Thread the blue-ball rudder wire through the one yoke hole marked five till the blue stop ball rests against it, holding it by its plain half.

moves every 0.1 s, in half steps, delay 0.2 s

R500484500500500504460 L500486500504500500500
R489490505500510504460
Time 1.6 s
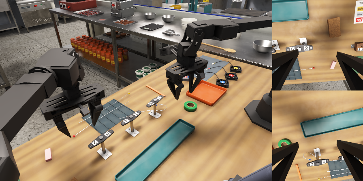C534 R538594381501600500423501436066 L460593342500600499423499436066

R471498515500524504462
R448510527498546505500
R427520538498566505500
R415528546498582505500
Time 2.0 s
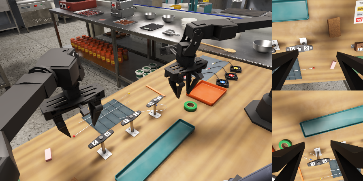C534 R537594382501600500419501441040 L460593342500600499423499436066

R409530551498590505500
R404532555497592508500
R403534557497592508500
R403536557496594511500
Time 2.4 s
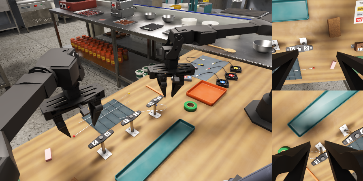C534 R525599388500600499402500481025 L460593342500600499423499436066

R405538557494594511500
R406538554495594513500
R406538554494592516500
R406548554494588516500
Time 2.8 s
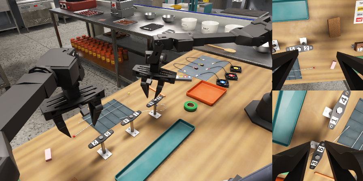C534 R511607396496600498405497532025 L460593342500600499423499436066

R403562553492582517500
R415570546494564516500
R435568530497540512500
R457548516498520510500
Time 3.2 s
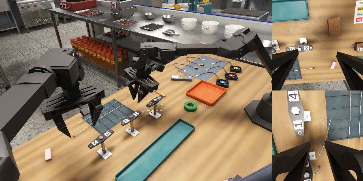C534 R497616403490599498431494572025 L460593342500600499423499436066

hold
R485500505
hold
R491484504501502506492
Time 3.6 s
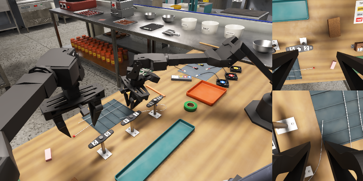C534 R491626406487599499440494580025 L460593342500600499423499436066

R487494506
R478510510501504506500
R471530513
R467544519502504506500
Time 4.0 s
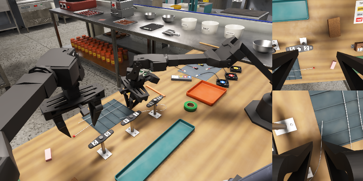C534 R491627406487599499441493580017 L460593342500600499423499436066

R469546518
R476538515
R484530509502502504500
R494530507501502502500
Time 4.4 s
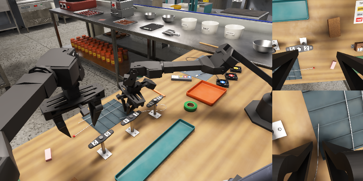C534 R487635407487599500442493581017 L460593342500600499423499436066

R498520505501502502500
R498510505
hold
R497502503
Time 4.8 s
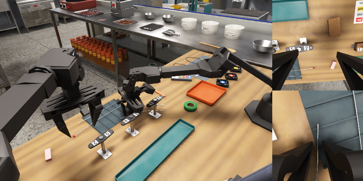C534 R486640408487599500442493581017 L460593342500600499423499436066

R497502503501502502483
hold
hold
hold
hold
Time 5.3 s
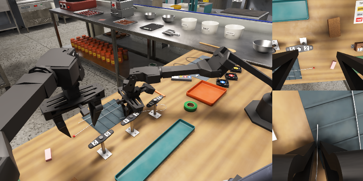C534 R486640408487599500442492581005 L460593342500600499423499436066

hold
R502446499502500506500
R508392492502500510500
R518362490
R517340488
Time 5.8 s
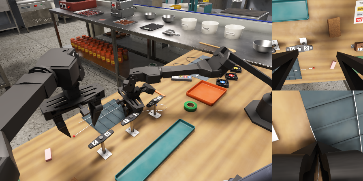C534 R486640407487599500442492581000 L460593342500600499423499436066

R511358491
hold
R500424496
hold
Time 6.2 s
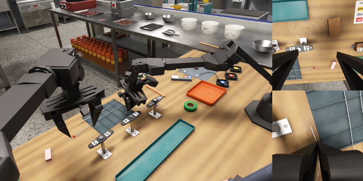C534 R490629406487599500442492581000 L460593342500600499423499436066

hold
R491414495507496517500
R489390494515490524500
R484356489525484533500
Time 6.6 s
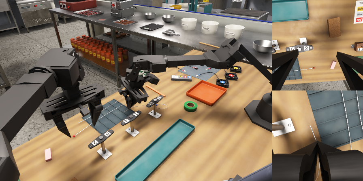C534 R490627406487599500442492581000 L460593342500600499423499436066

R481330486533478540500
R478304484542474547500
R479288481548468551500
R484280472557462552500
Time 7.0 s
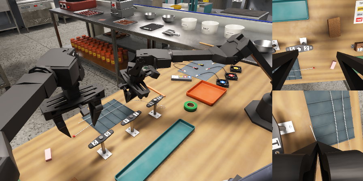C534 R489616405477597511437477574000 L460593341500600499423499436066

R488284462565458550500
R494302450571454543500
R499326442575450537500
R505348437576448530500
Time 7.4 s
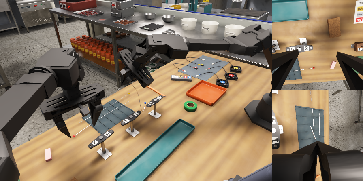C534 R485593402453583531433444549000 L460593341500600499423499436066

R511366434577448526500
R513380435577448521500
R515390435578446519500
R516400436578446514500
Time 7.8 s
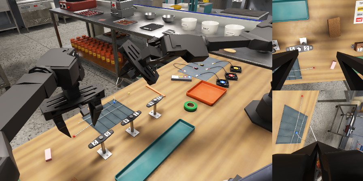C534 R485579393435561545433426503000 L460593341500600499423499436066

R517408434577446512500
R517422434576446510500
R519438433576446509500
R517464434576446504500
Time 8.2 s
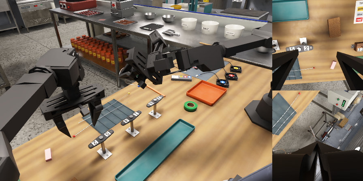C534 R485573383420541545441434455000 L460593341500600499423499436066

R513500435575448498500
R505566441572450484500
R497624449565456474500
R493648464555464472500
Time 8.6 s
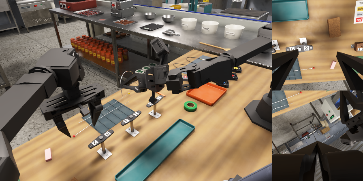C534 R486576373410527534458462418000 L460593341500600499423499436066

R486650478545472472500
R479606487531480482500
R470562496
R466534502510496498500
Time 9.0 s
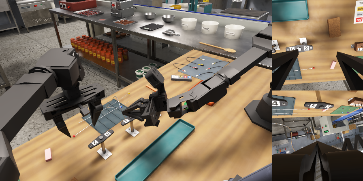C534 R485597367408531525472493404000 L460593341500600499423499436066

R464516503
R470502502
R479494502
hold
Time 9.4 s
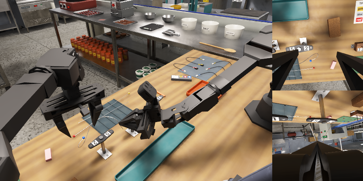C534 R481606367409533524474500403000 L460593341500600499423499436066

hold
hold
R494480501
hold
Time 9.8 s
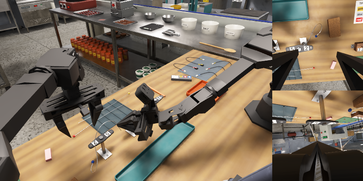C534 R479607367409533524474500403000 L460593341500600499423499436066

hold
hold
hold
hold
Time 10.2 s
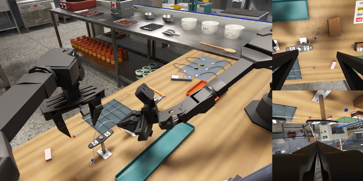C534 R479607367409533524474500403000 L460593341500600499423499436066

hold
hold
hold
hold
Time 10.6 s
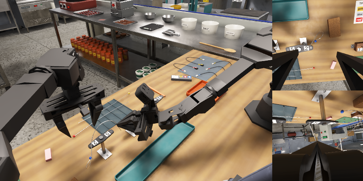C534 R479607367409533524474500403000 L460593341500600499423499436066

hold
hold
hold
hold
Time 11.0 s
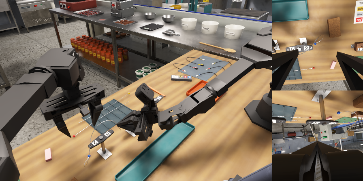C534 R479607367409533524474500403000 L460593341500600499423499436066

hold
hold
hold
hold
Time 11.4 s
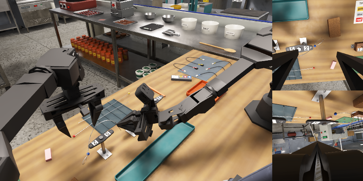C534 R479607367409533524474500403000 L460593341500600499423499436066

hold
hold
hold
hold
